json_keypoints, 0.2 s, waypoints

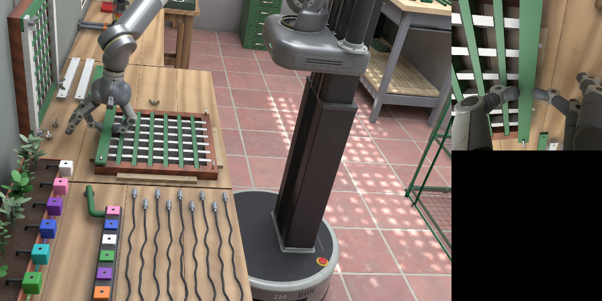R 639 192 822, 10 0 -99, 99 0 10, 22, tips 0 -25 158, 30 103 172, 0 21 161, -30 103 172. Base. Camera 512 1468 1600, -16 -83 -54, -99 10 13
{"arm": {"points": [627.2, 192.9, 941.5, 618.5, 192.5, 820.0, 660.3, 192.5, 824.2], "thumb": [0.0, -24.7, 157.8], "index": [30.3, 103.1, 171.8], "middle": [0.0, 20.7, 160.5], "ring": [-30.3, 102.6, 172.1]}, "base": [0.0, 0.0, 0.000]}

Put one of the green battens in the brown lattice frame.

{"arm": {"points": [627.1, 193.3, 937.7, 625.8, 192.9, 817.0, 653.1, 192.9, 819.8], "thumb": [0.0, -20.9, 156.0], "index": [30.3, 102.7, 172.0], "middle": [0.0, 15.5, 158.3], "ring": [-30.3, 102.2, 172.3]}}
